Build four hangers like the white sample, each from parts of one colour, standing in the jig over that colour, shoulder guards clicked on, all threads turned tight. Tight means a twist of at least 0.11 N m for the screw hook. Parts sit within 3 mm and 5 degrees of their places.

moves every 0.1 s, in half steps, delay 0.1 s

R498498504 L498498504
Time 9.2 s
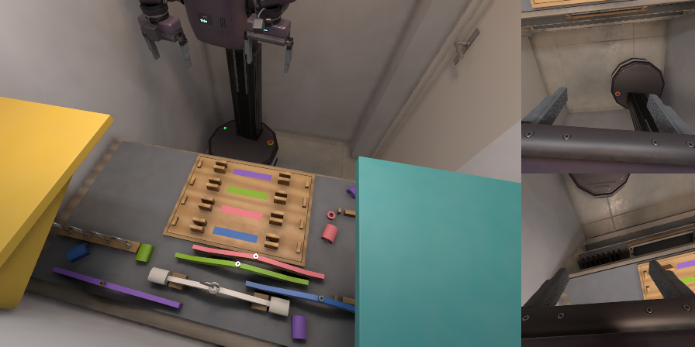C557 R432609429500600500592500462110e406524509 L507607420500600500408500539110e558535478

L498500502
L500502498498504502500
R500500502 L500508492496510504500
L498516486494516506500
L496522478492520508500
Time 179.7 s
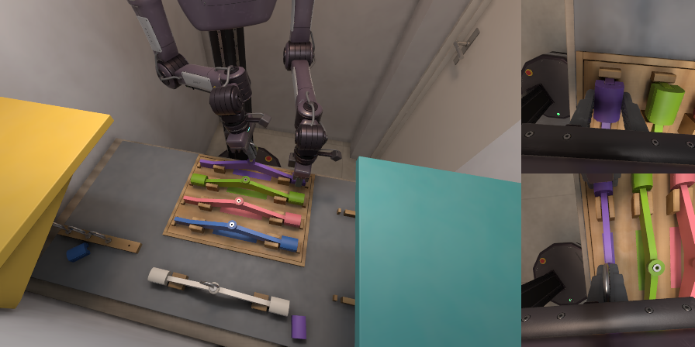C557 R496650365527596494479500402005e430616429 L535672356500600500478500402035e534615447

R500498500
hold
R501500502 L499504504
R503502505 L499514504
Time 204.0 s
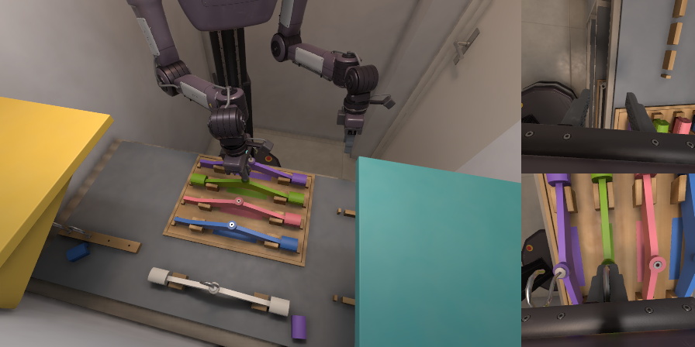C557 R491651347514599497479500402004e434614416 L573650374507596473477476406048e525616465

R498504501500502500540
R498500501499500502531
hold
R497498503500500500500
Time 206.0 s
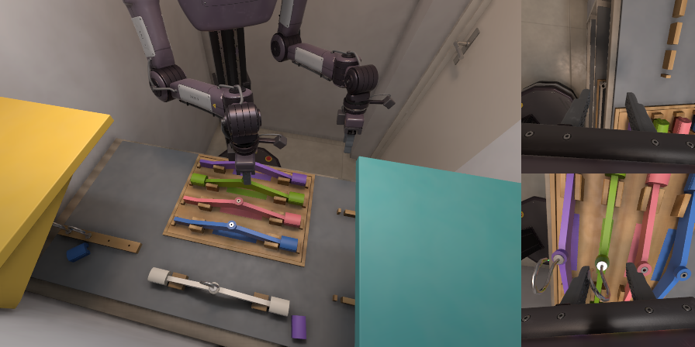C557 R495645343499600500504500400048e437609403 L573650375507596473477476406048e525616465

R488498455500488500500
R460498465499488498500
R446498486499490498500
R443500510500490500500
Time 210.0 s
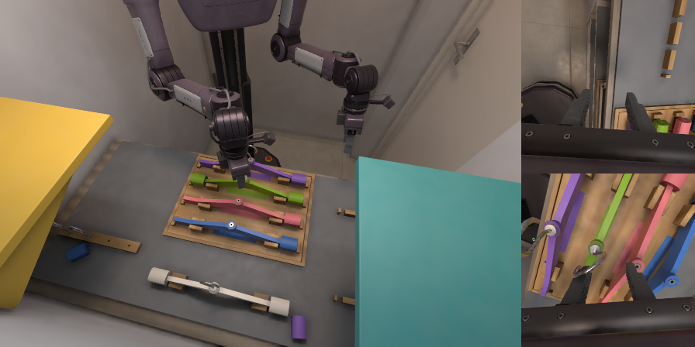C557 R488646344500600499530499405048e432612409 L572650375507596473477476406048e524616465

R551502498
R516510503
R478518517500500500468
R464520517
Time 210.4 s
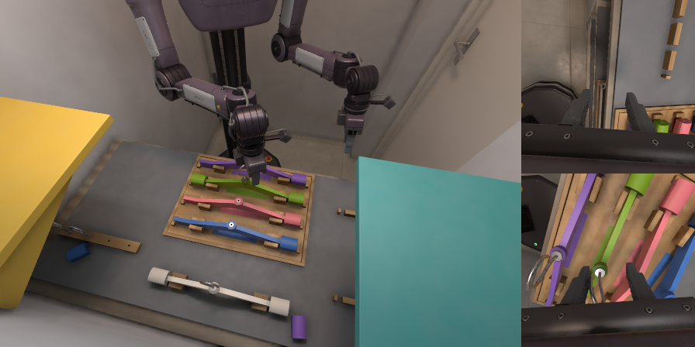C557 R496647345499600500530500405048e436611408 L573650374507596474477476406048e525616465

R468518511500500500460
R480510505500500500460
R496502501500498500461
hold
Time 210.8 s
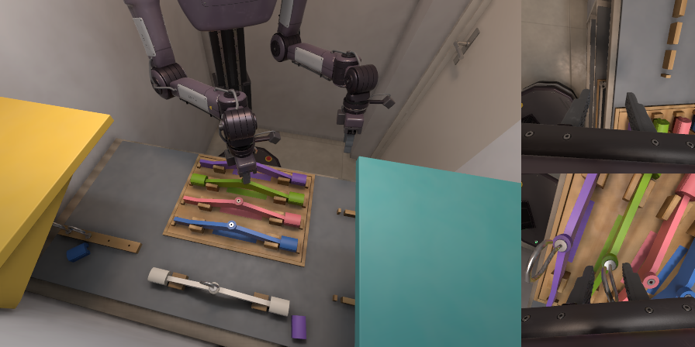C557 R489651348500600500530500405024e432613411 L572650375507596473477476406048e524616465

hold
hold
R497498503498504499500
R497498503500522500500
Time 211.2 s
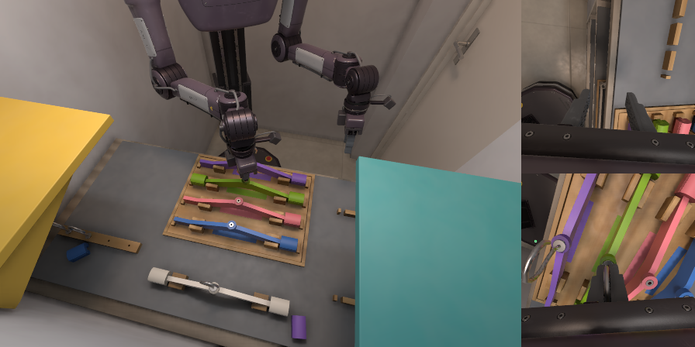C557 R490651347499600500530500405005e431613411 L573650374507596474477476406048e524616465

R498498501500540500500
R499498502500548500500
R499498502501550498500
R498498501501550498500
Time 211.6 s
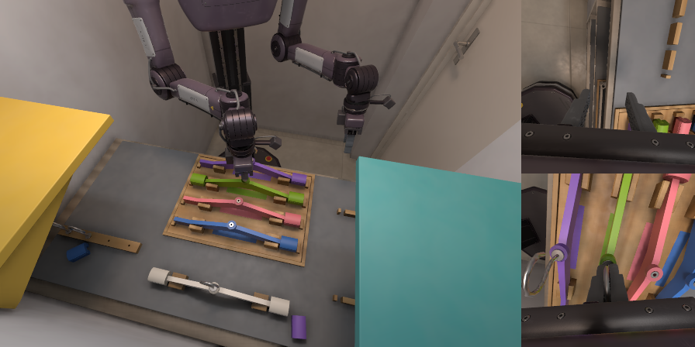C557 R490651347500600500501500400005e431612409 L573650374507596474477476406048e524616465

R497498503500548500500
R497498503500542500500
R499498504500530500500
R499498502500516500506
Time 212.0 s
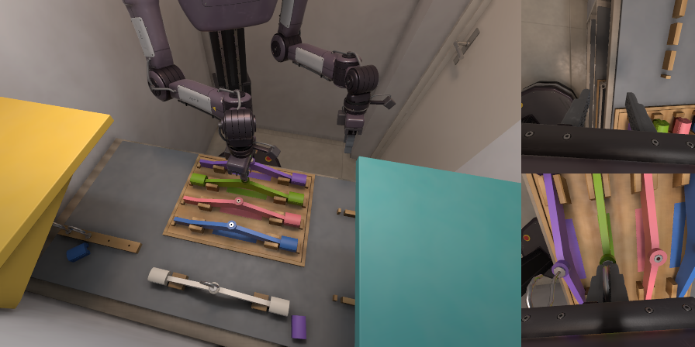C557 R490651347500600500471499404006e431612408 L573650374507596473477476406048e524616465

hold
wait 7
R499496504
hold
hold
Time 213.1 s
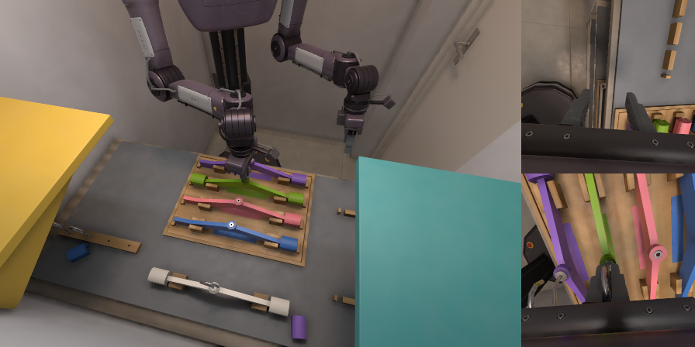C557 R490651347500600499465499406007e430612407 L573650374507596474477476406048e524616465

R499498504500504500517
hold
hold
hold
hold
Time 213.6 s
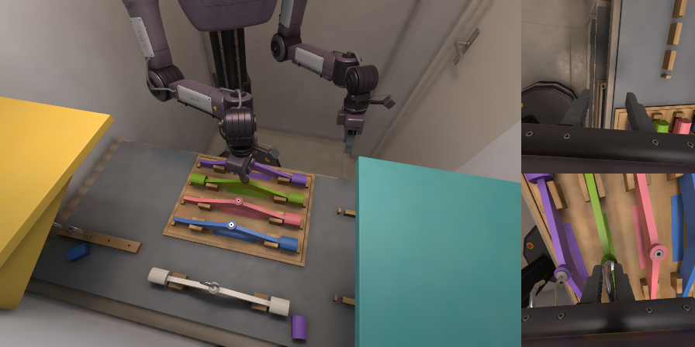C557 R490651348500600499464499407022e430612407 L573650374507596473477476406048e524616465

hold
R499496502
R499484502
R496472501
R486474504499500498500
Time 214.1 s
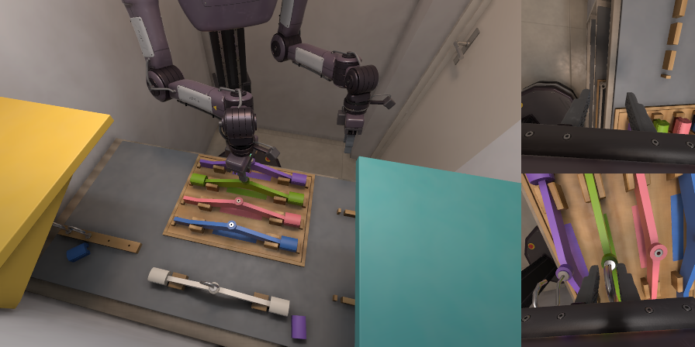C557 R490650348500600499464499407024e430611406 L573650374507596474477476406048e524616465

R475484507495498494500
R453498511492498493500
R432514513486496490500
R413528514486496485500
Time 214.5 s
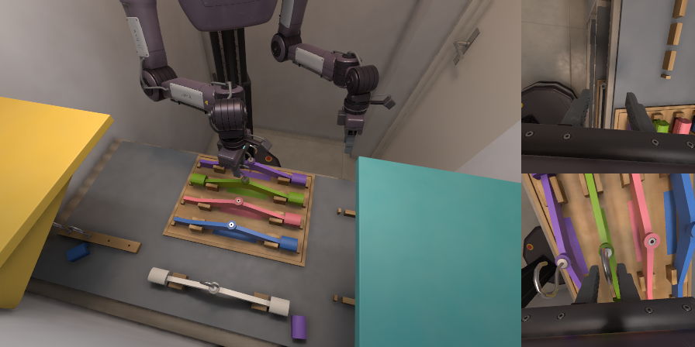C557 R484646349503600496464497407024e423612409 L573650374507596474477476406048e524616465

R397534516488496484500
R386536511493494488500
R382534503500494494500
R384530491507496498500
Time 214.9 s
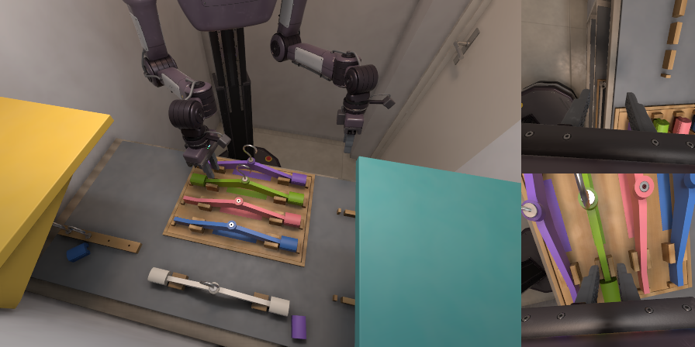C557 R462653351515598487467493406024e421616434 L572650375507596473477476406048e524616465

R383526480513496500500
R382522468512494501500
R383520458510494503500
R388518449503496505500
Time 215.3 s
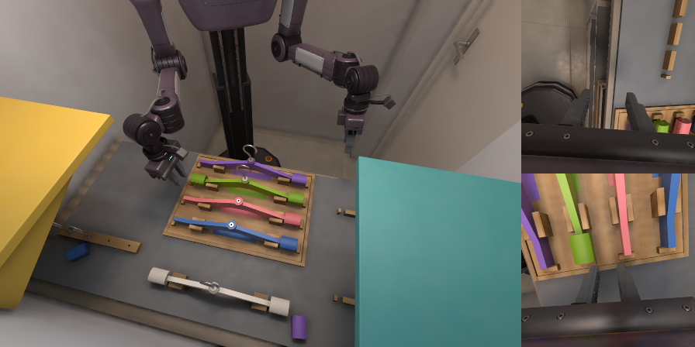C557 R436659347516599495471500404024e426617434 L573650374507596474477476406048e525616465

R392516441496498505500
R398514435496496507500
R405514426495496509500
R409516417497496512500
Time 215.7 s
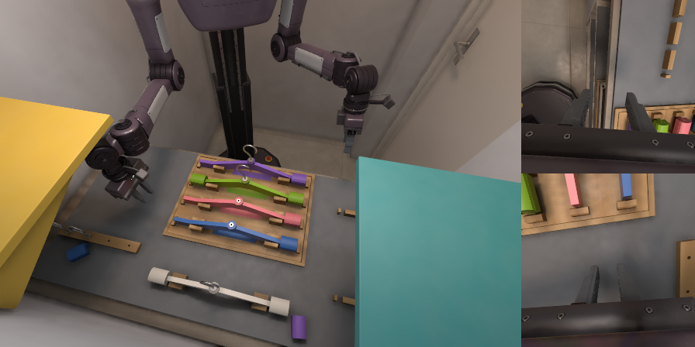C557 R412664334513599496474500403024e426615420 L572650374507596473477476406048e525616465

R414514415500496513500
R425510422502496513500
R438508434503498511500
R451506453502498509500
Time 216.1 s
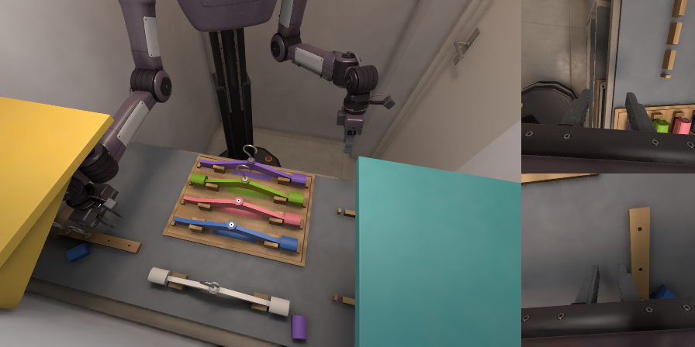C557 R391668314504600498478499402024e419606396 L572650374507596474477476406048e524616465

R461504468502498507500
R468502482
R475502493499500504500
R487500500
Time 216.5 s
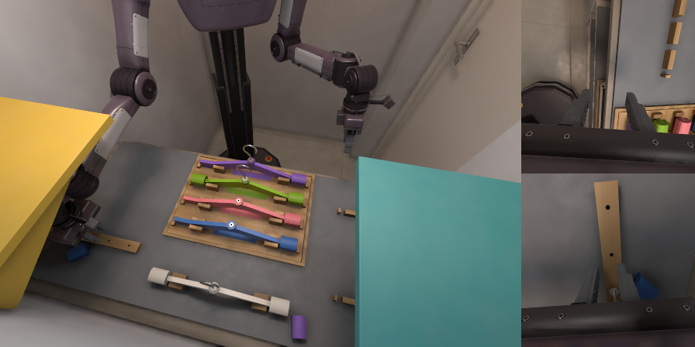C557 R382669307501600500479500402024e415601388 L572650374507596473477476406048e524616465

hold
hold
R501498502
hold
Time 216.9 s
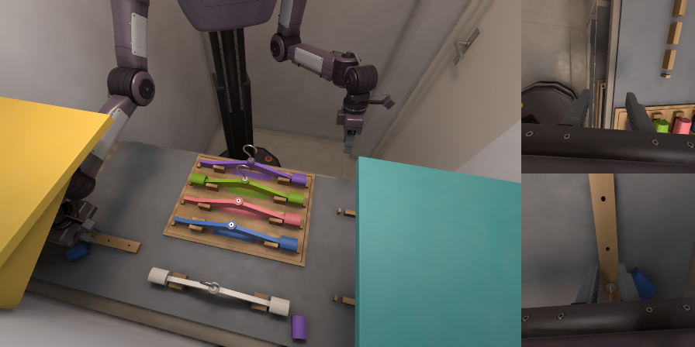C557 R381670307500600499479499402024e415601389 L572650374507596474477476406048e524616465

hold
R495500503502500501500
R486504504
R475506507
R466506511
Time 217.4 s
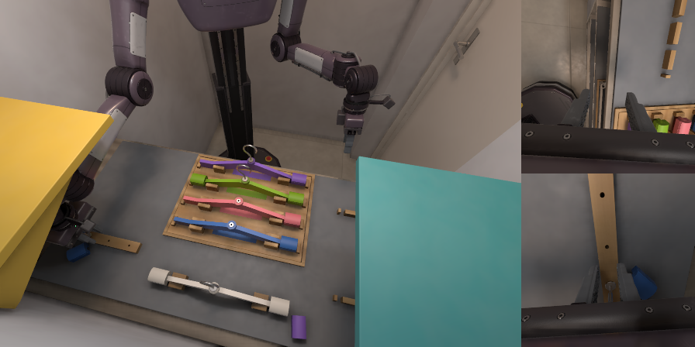C557 R380670307500600500479500402024e414600388 L572650374507596474477476406048e524616465

R466508511
R468506509
R477504508
R486500506500500500476
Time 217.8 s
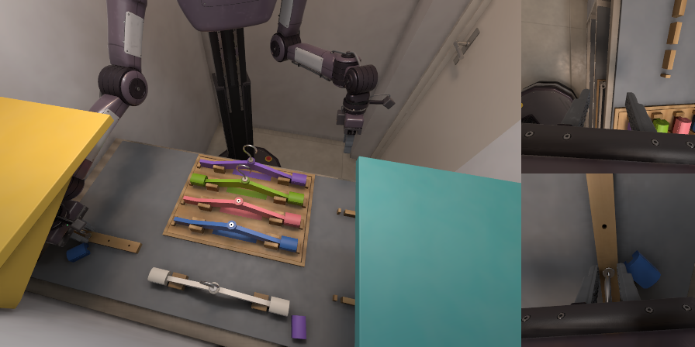C557 R372673309500600500479500402024e411598387 L572650374507596473477476406048e524616465

R494498505
hold
hold
hold
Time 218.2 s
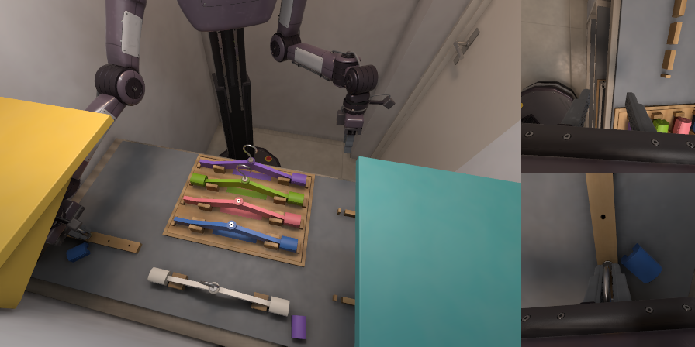C557 R370673309500600500479500402005e410598386 L572650374507596474477476406048e524616465

hold
R501494504
R501482504
R505470504
R519468508
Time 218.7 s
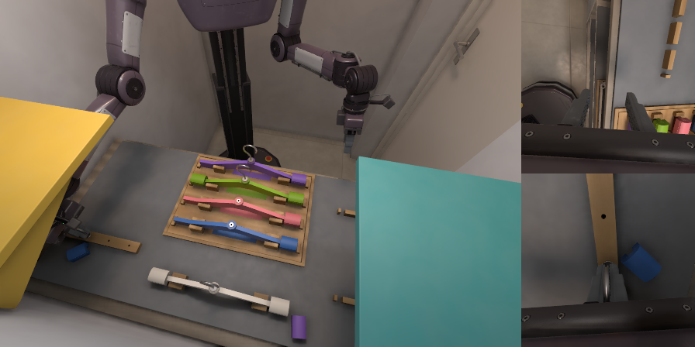C557 R370671309500600500479500402005e410599387 L572650374507596474477476406048e524616465

R536470513
R563476518501500498500
R589482522
R609486526501500498500
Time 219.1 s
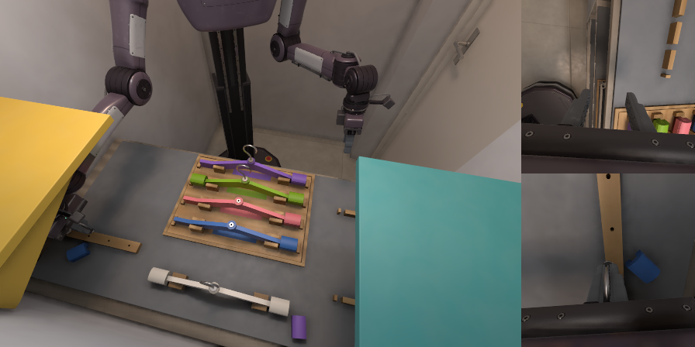C557 R378666311500600500479500402005e413603392 L572650374507596474477476406048e524616465

R619486528
R623484529502498499500
R623480528
R622476523501500498500
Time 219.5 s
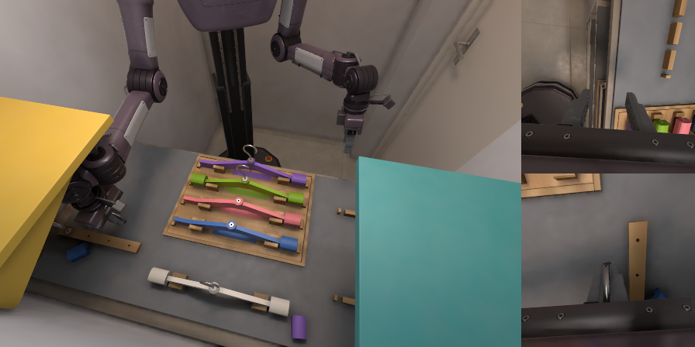C557 R407662318501600501480501402005e420610404 L572650374507596474477476406048e524616465

R621476521499502496500
R622476517497500495500
R625478515495500496500
R623478513493500496500
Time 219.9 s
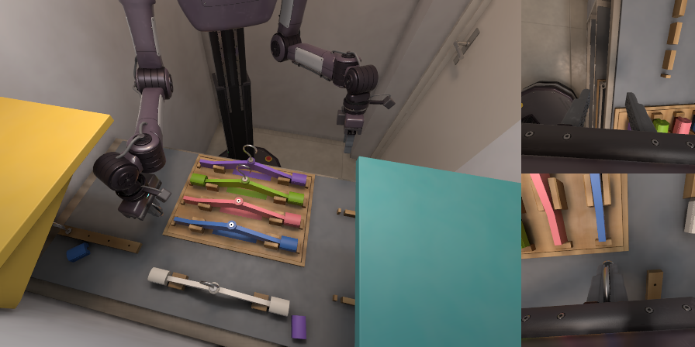C557 R431658321503600500479501402005e423611406 L572650374507596474477476406048e524616465

R623476513493500496500
R621470514
R618466516
R608464517501500502500
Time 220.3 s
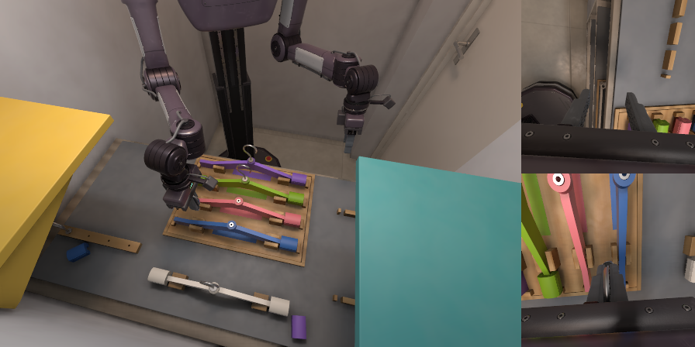C557 R459652324505600496479497402005e428611405 L573650374507596474477476406048e525616465

R597464518505502506500
R577472516507502506500
R560484515505500504500
R538498511504500501500
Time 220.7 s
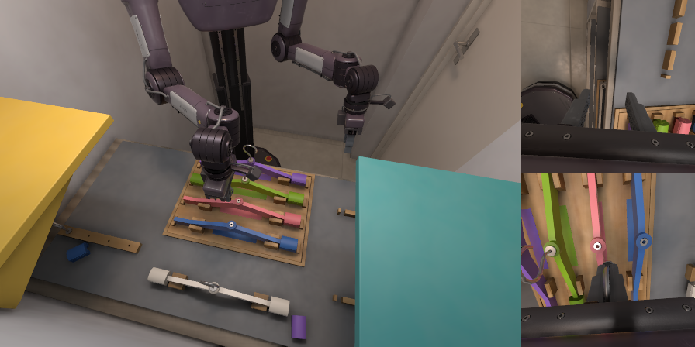C557 R480646327501600499478499402005e434607397 L573650374507596474477476406048e525616465

R519508508502500501500
R505506506
R499502504
hold
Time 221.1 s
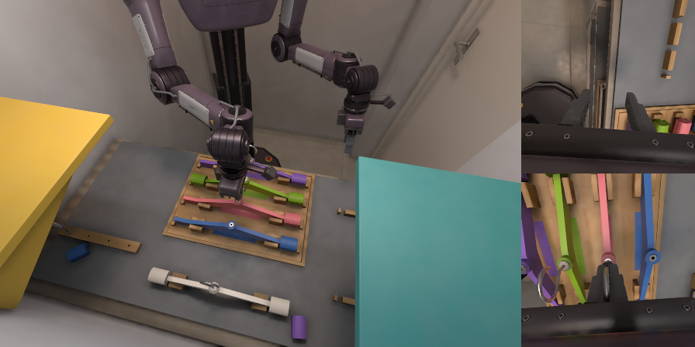C557 R486646329500600500479500402005e438605396 L573650374507596473477476406048e524616465

hold
hold
hold
R495498503
R493500502
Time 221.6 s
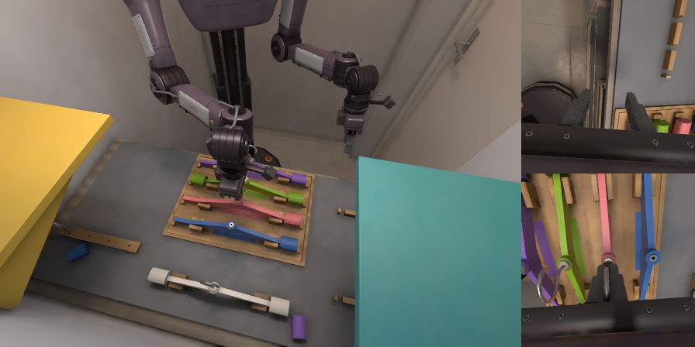C557 R486646329500600500479500402005e437606397 L573650374507596474477476406048e524616465

R493506502
R495510503
R498512501
R499512502
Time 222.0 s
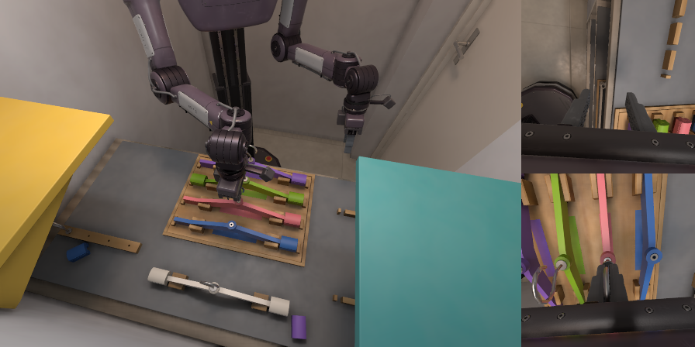C557 R485648329500600500479500402005e437606397 L573650374507596473477476406048e524616465

R499508504
R499506502
R499502498
R497500497
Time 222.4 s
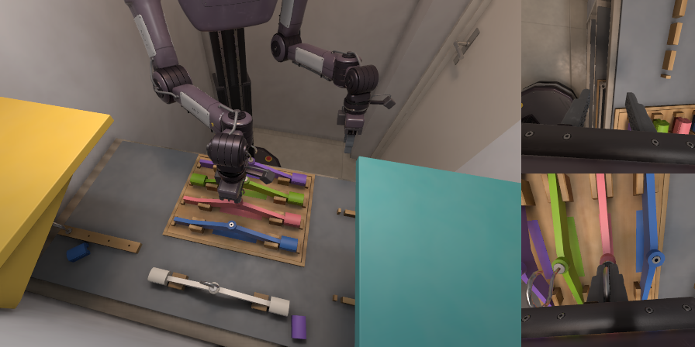C557 R486650329500600500479500402005e439606398 L573650374507596473477476406048e524616465

R500500500
R505500506
R502502509
R495502511
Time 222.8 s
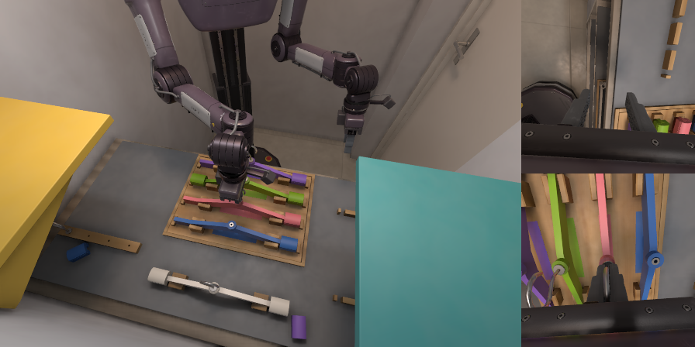C557 R486650329500600500479500402005e439606398 L573650374507596474477476406048e524616465

R490502507
R489502501
R494502498
R501502498
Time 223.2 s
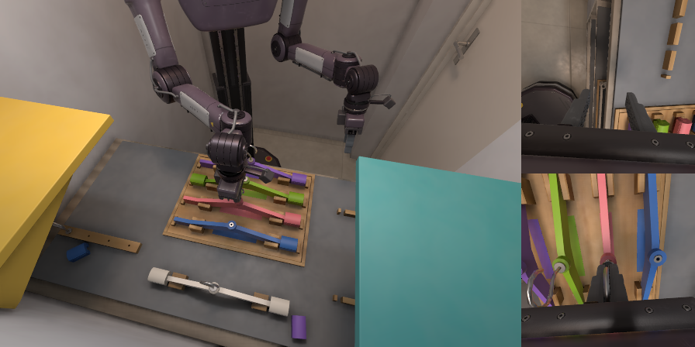C557 R485651329500600500479500402005e438607399 L573650375507596473477476406048e524616465

hold
R499500502
hold
hold
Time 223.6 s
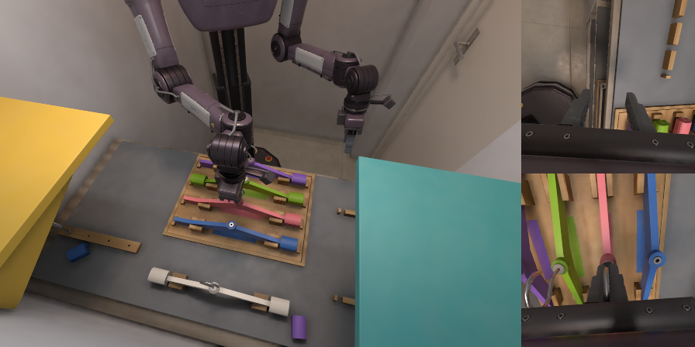C557 R485651329500600500479500402005e439606399 L573650374507596473477476406048e524616465

hold
R498502501500500500540
R498502501500500500540
R499502502500500500540
R499500502500500500538
hold
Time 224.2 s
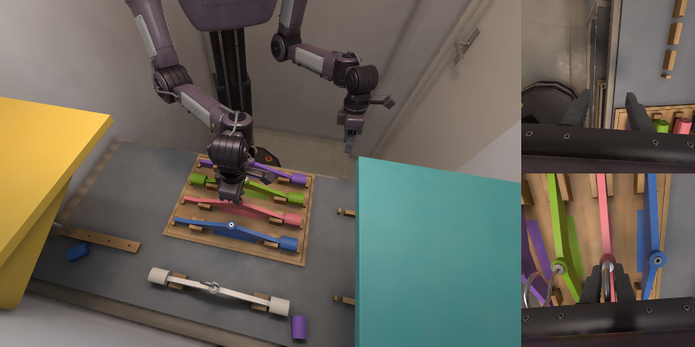C557 R486652329500600501479500402032e439606399 L573650374507596474477476406048e524616465

hold
hold
R498498501
R509484490
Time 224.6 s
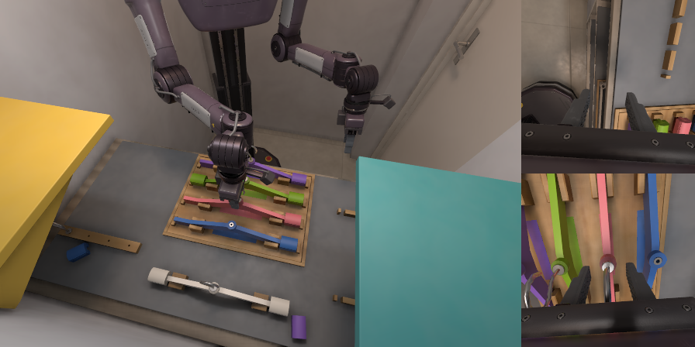C557 R486651329500600500479500402048e439606399 L573650374507596473477476406048e524616465

R530460469
R532456453500498500500
R509478446500492500500
R479494456498490499500
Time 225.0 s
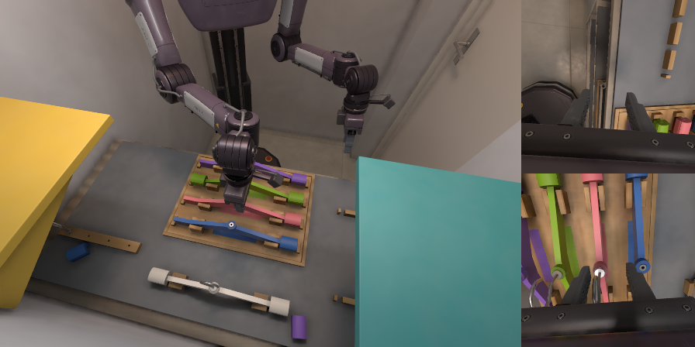C557 R491645321499600501480501402048e446600391 L573650374507596473477476406048e524616465

R456498471498490499500
R446498493499488498500
R445498517500488500500
R462500539500488500500
